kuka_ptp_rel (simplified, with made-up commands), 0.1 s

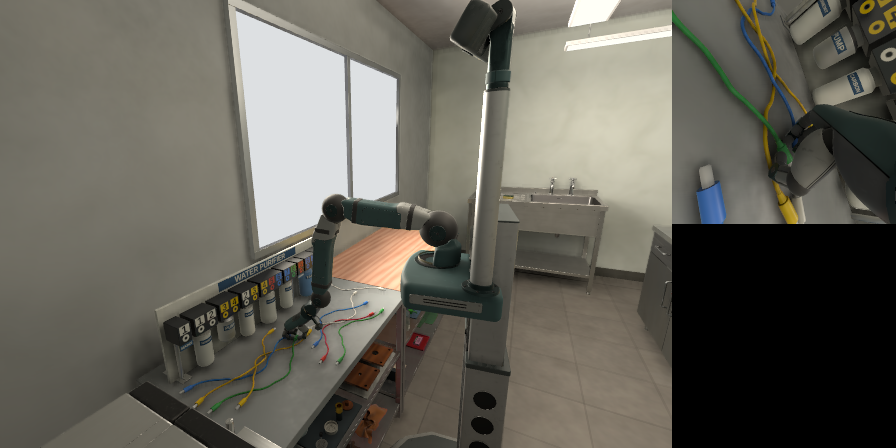R joints -2 74 100 -34 -25, 591 18 -2, 10 -25 -96, 93 37 0, 3, tips 19 34 106, 18 59 108, 7 44 72. Torso joints 794. Base. Camera -1 1002 768, 36 -90 -25, -93 -37 -4

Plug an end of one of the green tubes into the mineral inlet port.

PTP_REL {A1 -0.02, A2 0.30, A3 0.21, A4 -1.63, A5 -4.14}
GRIP(1.7)
SET_middle({middle_x 0.1, middle_y -0.1, middle_z 1.3})
